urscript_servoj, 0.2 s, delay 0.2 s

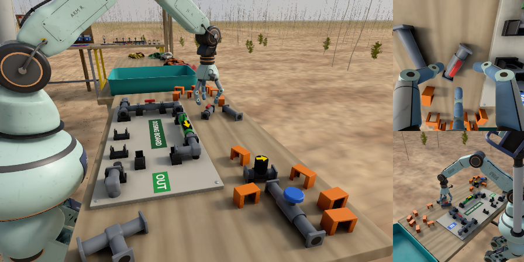R joints -6 37 81 -1 53 -126, 558 62 892, 0 1 -100, -68 74 1, 64, tips 0 -40 147, 35 20 147, -35 20 146. Torso joints 251. Base. Camera 67 -740 1197, 44 79 -43, 87 -49 -1
servoj([-0.1046, 0.6537, 1.4185, -0.0124, 0.9168, -2.2030])
rq_move(140)
set_thumb([0.000, -0.040, 0.147])
set_index([0.035, 0.020, 0.147])
set_middle([-0.035, 0.020, 0.146])
set_torso([0.251])
set_base([0.000, 0.000, 0.0000])

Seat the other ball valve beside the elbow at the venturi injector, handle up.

servoj([-0.1051, 0.6940, 1.4310, -0.0131, 0.8638, -2.2013])
rq_move(173)
set_thumb([0.000, -0.030, 0.144])
set_index([0.022, 0.013, 0.144])
set_middle([-0.023, 0.014, 0.144])
set_base([0.000, 0.000, -0.0001])
